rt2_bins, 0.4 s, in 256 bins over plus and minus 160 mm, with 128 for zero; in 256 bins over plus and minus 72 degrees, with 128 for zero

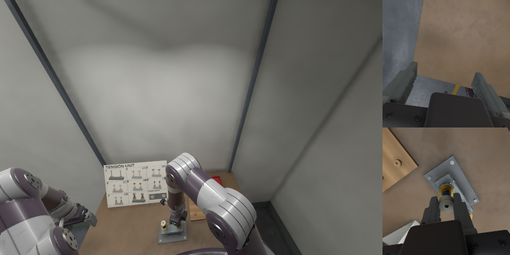R 329 -20 142, 0 0 -100, -87 50 0, 25. L 380 429 237, 0 0 -100, 0 -100 0, 94. Base. Camera 30 -19 959, 81 -19 -56, -23 -97 0

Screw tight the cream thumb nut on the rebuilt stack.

0 128 128 129 128 128 115 204 128 128 128 128 128 128 0 128 128 128
